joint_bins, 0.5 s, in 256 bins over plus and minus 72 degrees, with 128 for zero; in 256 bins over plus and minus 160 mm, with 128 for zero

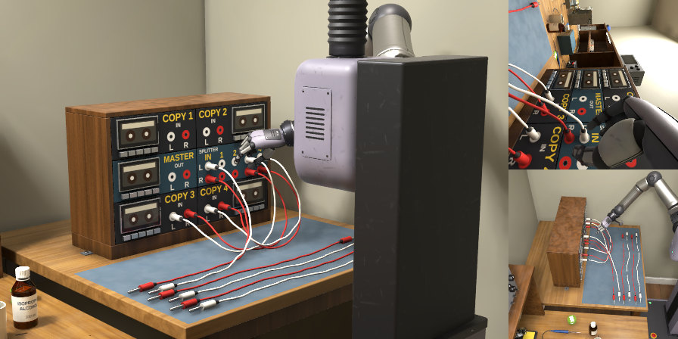R joints 136 45 -2 102 -103 41 -12, 548 -226 992, 69 13 -72, 21 91 36, 15, tips 12 20 104, 13 59 105, 6 37 62, -8 34 55. Torso joints 824. Base. Camera -802 1023 1334, 71 -68 -19, -69 -73 0

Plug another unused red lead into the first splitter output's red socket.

135 119 104 163 233 146 52 47 128 128 128 128 128 128 128 128 128 128 128 128 128 128 128 128
